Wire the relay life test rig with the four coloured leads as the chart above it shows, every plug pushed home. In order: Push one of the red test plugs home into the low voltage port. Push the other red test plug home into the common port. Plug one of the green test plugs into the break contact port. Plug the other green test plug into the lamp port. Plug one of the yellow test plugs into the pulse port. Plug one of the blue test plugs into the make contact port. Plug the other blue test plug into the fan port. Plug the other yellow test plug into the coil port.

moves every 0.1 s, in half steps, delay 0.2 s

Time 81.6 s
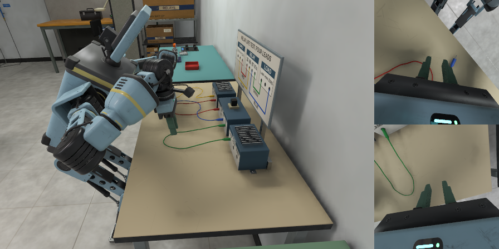C532 R480606412517599499494500400028e422588364 L446636544472594481444501583028e446604626

L478524532
L492520513502502500500
L500512504
hold
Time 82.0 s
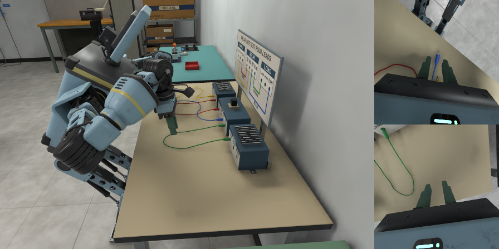C532 R479606412517599499494500400028e422588364 L439641554470594484454500589028e435606635

hold
hold
L498512500
L496524502
L494534501498502502500
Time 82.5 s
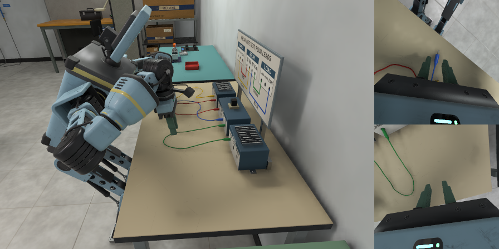C532 R479606412517599499494500400028e422588364 L439642555470594485454500589028e435607635

L496540502
L498538502
L500530500e496504502
L500520500e498502500
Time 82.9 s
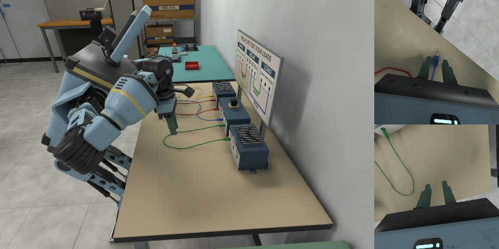C532 R480606412517599499494500400028e422588364 L438649555469594484455500589028e433611636

L500510500
L500504500
hold
L500504500500500500472
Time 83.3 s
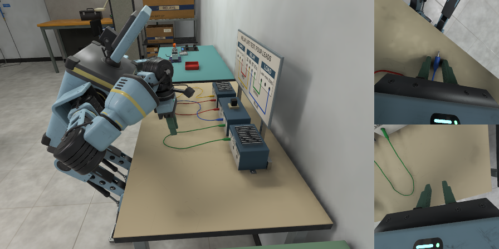C532 R479606412517599499494500400028e422588364 L438653555469594484455500589028e432612637

hold
hold
hold
hold
hold
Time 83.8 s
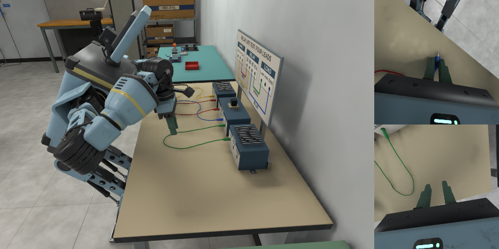C532 R479606412517599499494500400028e422588364 L438653555469594485455500589011e432612637

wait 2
L500490500
L502472498500498500500
L505454489500496500500
L511442475500490500500
L526444453500476500500
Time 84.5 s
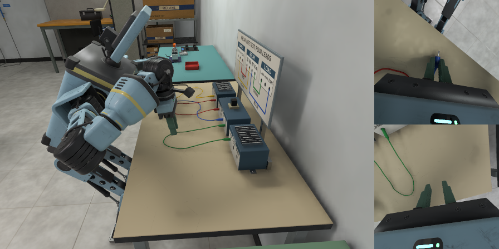C532 R480606412517599499494500400028e422588364 L438649555469594484454500589011e432611636

L540454432500462500500e557476456
L556464412500444500500e562474449
L568474399498428500500
L578484400498420500500
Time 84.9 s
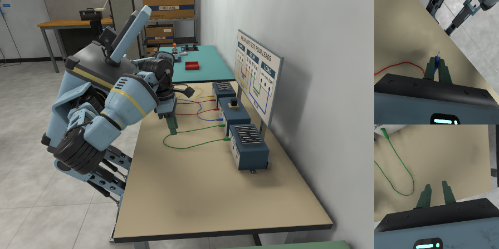C532 R480606412517599499494500400028e422588364 L447637540475594477431499572011e446604626

L583490409500416500500
L588494419500412500500
L591496430498408498500e534476448
L593496440498404498500e530472449
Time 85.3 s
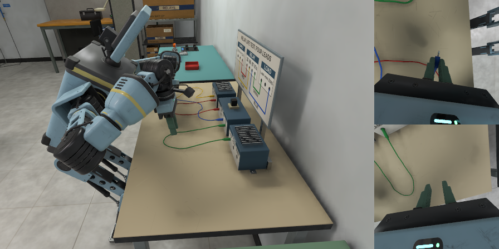C532 R480606412517599499494500400028e422588364 L462635522490594468404499526011e455602616

L594496450500402498500e528472445
L593498460500402498500e527474441
L590498468500398498500
L584498473500398500500
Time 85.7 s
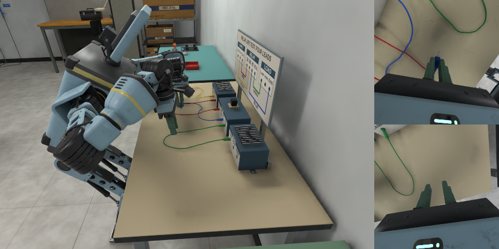C532 R480606412517599499494500400028e422588364 L482634509514594469410499456011e462596603

L577496477500400500500
L569498474500406498500
L560498467500418498500e514478411
L547498461502440498500
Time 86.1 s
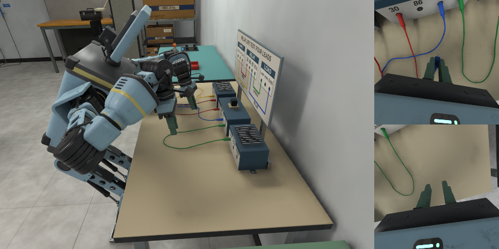C532 R480606412517599499494500400028e422588364 L500633503531594487465499406011e468591588

L537496458502462498500
L524498466500482500500
L515500478498494500500
L507500491
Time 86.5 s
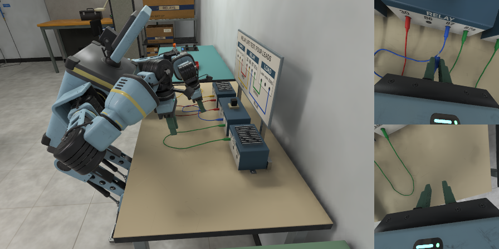C532 R480606412517599499494500400028e422588364 L509633494534594502503500400011e470588569

L502500498
L500500500500500500500
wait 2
B500498500
B500495500
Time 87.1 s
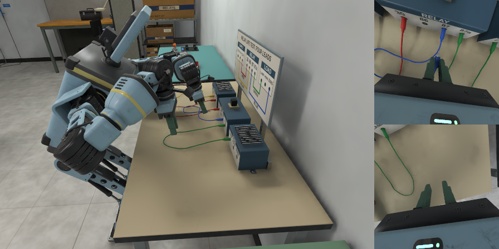C532 R480606412517599499494500400028e422588364 L511633492534594501505500400011e470588565

B500490500
B500485500
B500481500
B500478500
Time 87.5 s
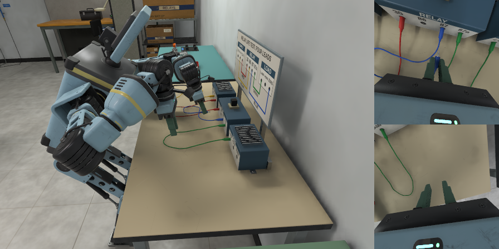C532 R480606410517599499494500400028e422588362 L511633490534594501505499400011e470588563

B500475499
B500472499
B500470499
B501467500
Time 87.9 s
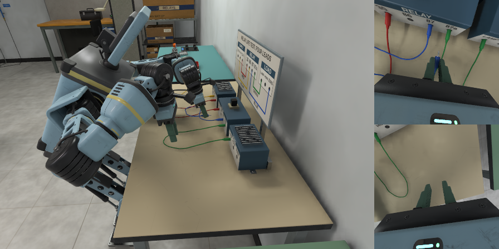C532 R480606400517599499494500400028e422588352 L511633481534594501505500400011e470588554

B501465500
B500464499
B500463499
B500463499
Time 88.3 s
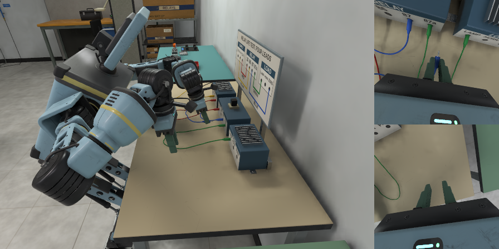C532 R481606386517599499494500400028e423588338 L512633466534594501505500400011e471588539

B500463500
B500463500
B500463499
B500465499
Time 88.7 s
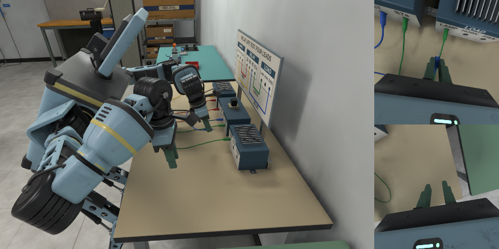C532 R481606369517599499494500400028e423588321 L513633449534594501504500400011e472588523

B500467500
B500469500
B500471499
B500474499
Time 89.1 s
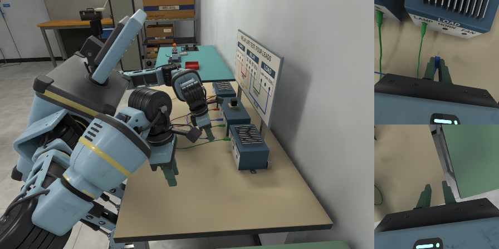C532 R482606353517599499494500400028e424588306 L514633434534594501504500400011e473588507

B500478500
B500482500
B500485500
B500489500
